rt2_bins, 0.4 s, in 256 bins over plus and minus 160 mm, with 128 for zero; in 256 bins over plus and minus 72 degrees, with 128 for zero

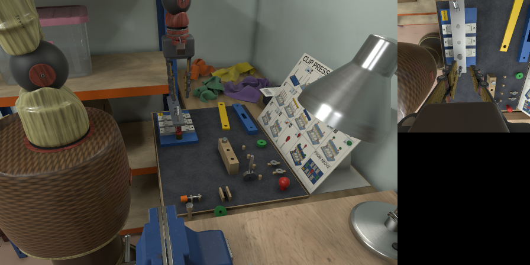R 379 134 147, 0 -1 -100, 100 5 0, 31. Camera 309 -720 551, 13 83 -55, 99 -15 0

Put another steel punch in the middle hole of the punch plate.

0 175 88 110 128 128 128 196
